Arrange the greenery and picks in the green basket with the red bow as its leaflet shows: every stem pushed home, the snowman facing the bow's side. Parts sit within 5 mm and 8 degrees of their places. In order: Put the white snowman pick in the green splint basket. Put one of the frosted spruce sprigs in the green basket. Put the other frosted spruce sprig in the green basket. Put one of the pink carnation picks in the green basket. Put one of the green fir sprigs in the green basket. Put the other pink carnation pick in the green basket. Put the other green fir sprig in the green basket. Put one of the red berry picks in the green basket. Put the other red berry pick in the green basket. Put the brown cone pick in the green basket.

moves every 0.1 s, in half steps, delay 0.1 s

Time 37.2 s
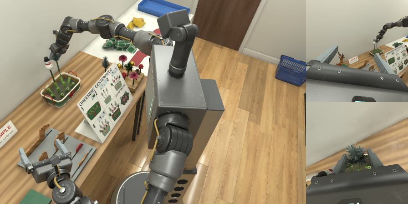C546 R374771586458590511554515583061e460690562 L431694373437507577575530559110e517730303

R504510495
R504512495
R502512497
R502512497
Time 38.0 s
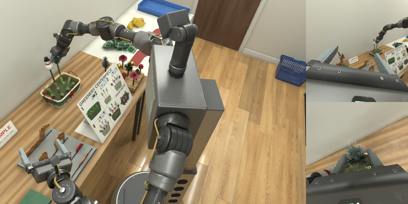C546 R375775585458590511554515583061e461692563 L431694373437507577575530559110e517730303

R502510497
R502512497
R504510495
R502508497
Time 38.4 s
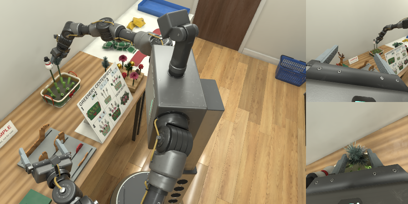C546 R375778584458590511554515583061e461693562 L431694373437507577575530559110e517730303

R501504498
R501504498
hold
hold
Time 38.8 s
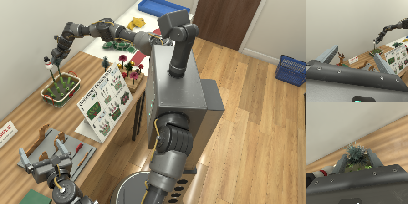C546 R376778584458590511554515583061e461693563 L431694373437507577575530559110e517730303

R500500500500500500500
hold
hold
hold
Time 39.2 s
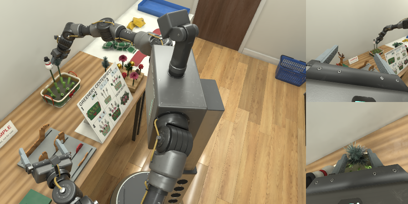C546 R376778584457590512554515583061e462693563 L431694373437507577575530559110e517730303

R500500500500500500514
hold
hold
hold
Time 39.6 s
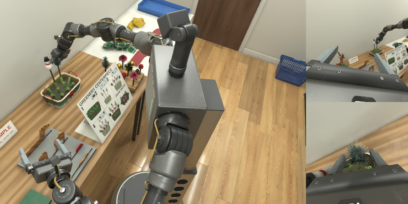C546 R376778584458590511554515583075e462693563 L431694373437507577575530559110e517730303

R500500500
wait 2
R504490501498498499500
R512480501500494500500
R531464505502488501500
R553456509502480504500
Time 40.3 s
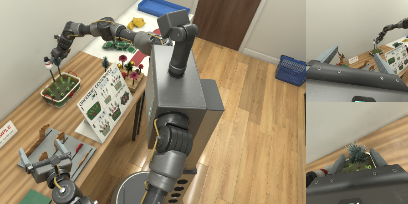C546 R376777584458590511553515584075e463692565 L431694373437507577575530559110e517730303

R574452514504470505500
R585458515504464505500
R597466516505462506500
R602470520505464506500
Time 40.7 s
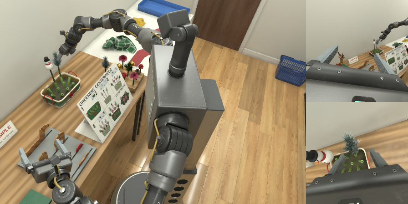C546 R391768586453588504534513593075e484684585 L431694373437507577575530558110e517730303

R608474521507466507500
R607474523506468509500
R611476524506472509500
R608476524505474511500
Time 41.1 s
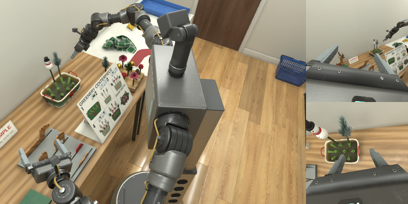C546 R408763590449586499515510598075e502681594 L431694373437507577575530558110e517730303

R610478523506474512500
R608478521507474515500
R608480519507474517500
R604486516506476519500e616474503
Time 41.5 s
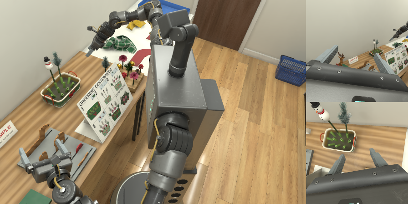C546 R431758595442581493495505600075e531673600 L431694373437507577575530558110e517730303

R591498511505480516500e594482496
R572508510503484512500e568490495
R545516506
R526516504500496503500
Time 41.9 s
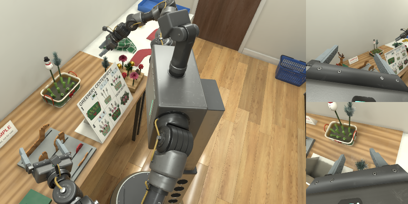C546 R447757596435575489483501599075e544671599 L431694373437507577575530558110e517730303

R509512501
hold
R500500500
hold
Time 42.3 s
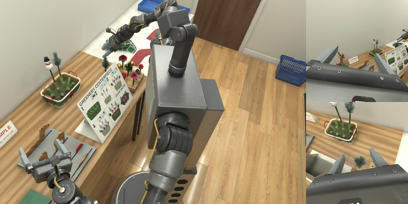C546 R450760597435575488481500598075e546671599 L431694373437507577575530559110e517730303

hold
R506512502
R513526502
R522548504
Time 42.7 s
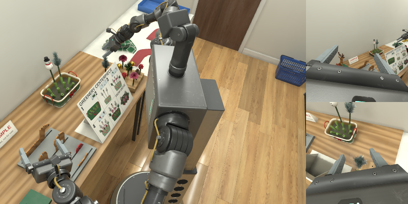C546 R450760597435575488482500598075e546671599 L431694373437507577575530559110e517730303

R526562504499500502500
R520572502
R506574502
R491564499
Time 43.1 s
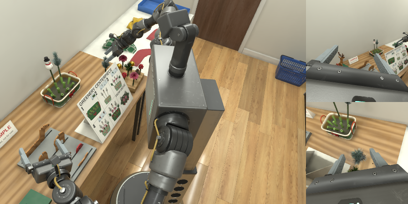C546 R454771598434574487481501598075e543673599 L431694373437507577575530558110e517730303

R487554498
R488538496
R492524497
R497510498
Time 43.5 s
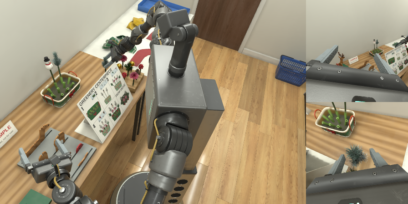C546 R452782598434574487481501598075e532677600 L431694373437507577575530559110e517730303

hold
R500500500
R500500500500500500479
hold
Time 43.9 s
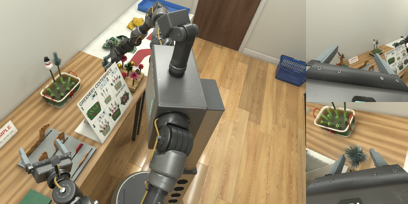C546 R452783597434574487481501598075e530678599 L431694373437507577575530559110e517730303

hold
hold
hold
hold
R500486500
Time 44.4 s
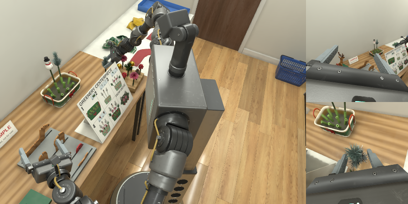C546 R452783597434574487481501598060e530678599 L431694373437507577575530559110e517730303

R500472500
R500456500
R500446500
R498440499
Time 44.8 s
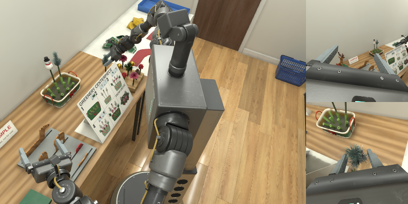C546 R452776597434574487482500598060e537675600 L431694373437507577575530559110e517730303

R494440498
R478442489501496496500
R456446478503492492500
R429458461505488489500
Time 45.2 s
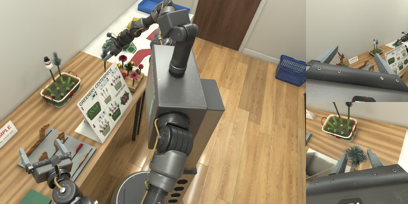C546 R450766596435575487480500598060e542672599 L431694373437507577575530559110e517730303

R414470448507486487500
R405480434505486489500
R405486426504486491500
R411490415502488497500
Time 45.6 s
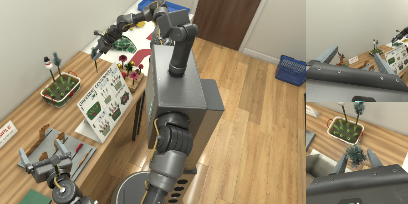C546 R434761586442580484472499596060e531674600 L431694373437507577575530559110e517730303

R418492409502490501500
R424492400501494506500
R426492397503498507500
R425494399501502508500
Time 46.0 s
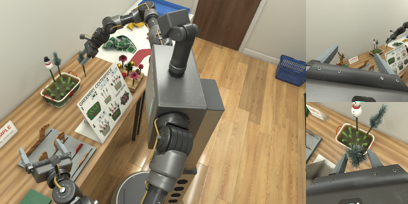C546 R418759568443580481466497594060e514678597 L431694373437507577575530559110e517730303

R422496404501506506500
R413498415503508502500
R405498426504512498500
R396502439505516494500e379512435
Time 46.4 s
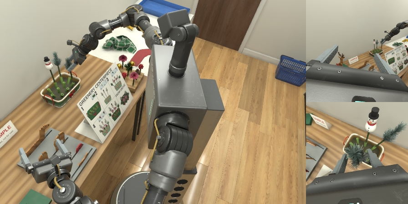C546 R402759551440578485470495595060e498683592 L431694373437507577575530559110e517730303

R389504452505520489500e373502420
R386506467508520486500e372500405
R386508474508520481500
R391514483507520480500
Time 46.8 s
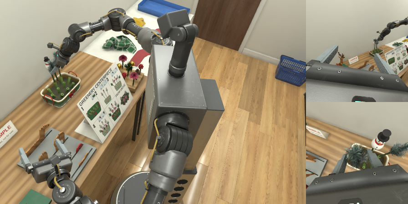C546 R380760542445583495481494598060e474685577 L431694373437507577575530559110e517730303

R398516488507520480500
R414518492506518482500
R435518495505516486500e426498367
R451520499504512488500e438502364
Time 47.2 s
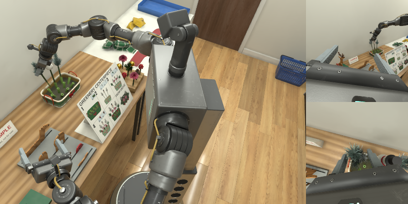C546 R361764539457590504493492599060e449685546 L430694373437507577575530559110e517730303

R466522503503510492500e451514373
R478520504e467528389
R489512505e485524432
Re493514468
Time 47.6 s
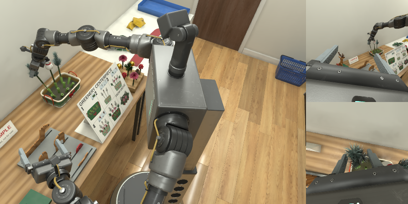C546 R356767539461592507497491600060e443687528 L431694373437507577575530559110e517730303

Re497504493
R500500503e497500500
Re497500500
Re497500500
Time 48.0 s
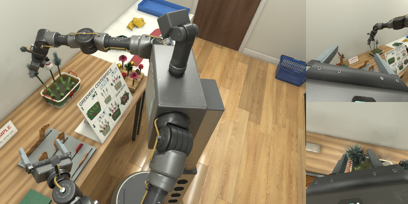C546 R356767540461592507497491600060e442689524 L431694373437507577575530559110e517730303

Re497500500
Re499500502
hold
R504502505
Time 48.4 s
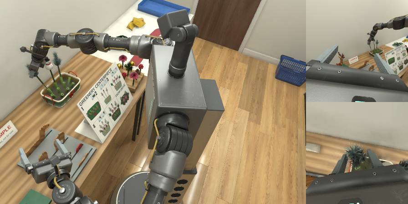C546 R356767539461592507497491600060e442689524 L431694373437507577575530559110e517730303

R505506506501500498500
R505510506
R504512501
R504512501e505500521
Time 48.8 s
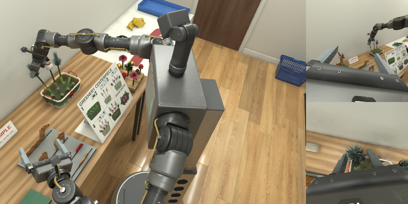C546 R356769541461592507497491600060e442690524 L431694373437507577575530559110e517730303

R506512502
R506510502
R506510502
R503512502
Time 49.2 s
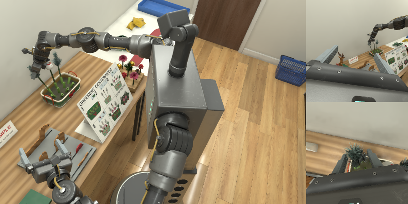C546 R357771540461592507497491600060e443690528 L431694373437507577575530559110e517730303

R503512502500500500500
R504512501
R504510501
R506510502
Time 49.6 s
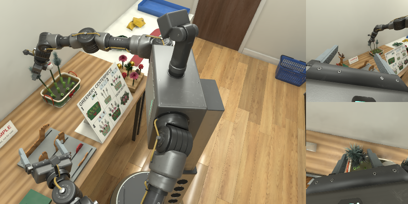C546 R358773541461592507497491600060e444691529 L431694373437507577575530559110e517730303

R503510502
R503512502
R504512501
R504512501
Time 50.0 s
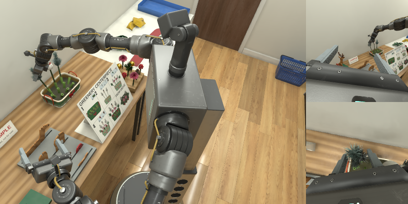C546 R359775541461592507497491600060e444692530 L431694373437507577575530559110e517730303

R504510501
R506512502
R506510502
R503510502
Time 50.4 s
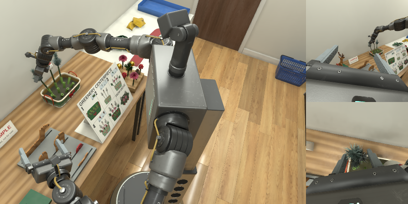C546 R360778541461592507497491600060e445693531 L431694373437507577575530559110e517730303

R502508501
hold
hold
hold
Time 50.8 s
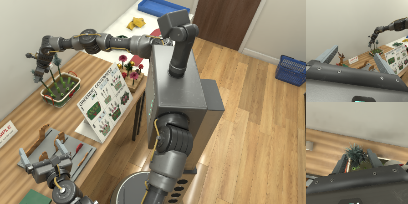C546 R360778541461592507497491600060e445694532 L431694373437507577575530559110e517730303

hold
R499500502
hold
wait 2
R500500500502500501514
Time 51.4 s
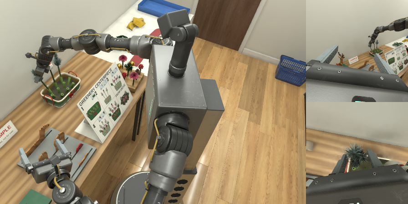C546 R360778541461592507497491600060e445694531 L431694373437507577575530559110e517730303

hold
hold
hold
R500500500
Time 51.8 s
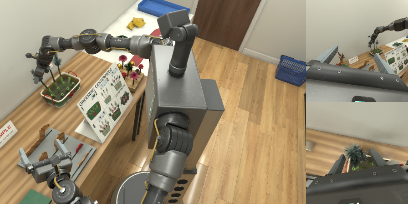C546 R360778542461592508497491600074e445694531 L431694373437507577575530559110e517730303

hold
hold
R506488499498500499500
R514474498
R532454496498504499500
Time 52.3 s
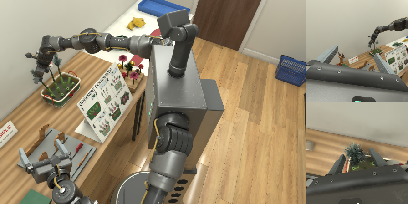C546 R360777541461592507497491600074e445694532 L431694373437507577575530559110e517730303

R554444500500508500500
R581442507500514500500
R601450517499518502500
R611464531498520503500
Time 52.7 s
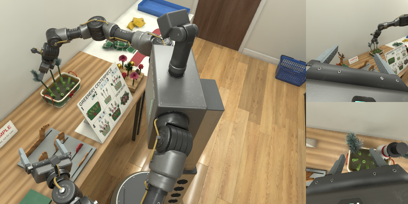C546 R371767542461592510504491600074e452685551 L431694373437507577575530558110e517730303

R612478547498522503500
R610488560498524503500
R604494568499524504500
R600500577499524504500
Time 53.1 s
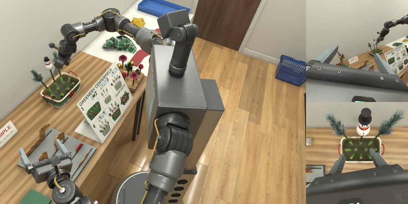C546 R395763552460590516521492598074e470682575 L431694373437507577575530558110e517730303

R597502580499524504497
R595502584499524504500
R592502584501524506500
R591502586501524506500
